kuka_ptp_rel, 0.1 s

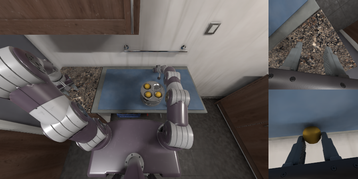R joints 8 75 17 38 64 15 -77, 754 -237 913, 70 13 -70, -20 98 -1, 37. L joints 41 9 11 110 0 44 0, 333 427 1133, 6 5 -100, -67 74 0, 50. Torso joints 791. Base. Head 0 57. Camera 13 1 1653, 54 0 -84, 0 -100 0

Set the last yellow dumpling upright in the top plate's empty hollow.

R: PTP_REL {A1 0.13, A2 -2.84, A3 1.49, A4 1.34, A5 0.18, A6 0.41, A7 -0.62}
R: GRIP(35.8)
L: PTP_REL {A1 0.06, A2 -0.05, A3 0.02, A4 0.06, A5 0.03, A6 -0.04, A7 -0.08}
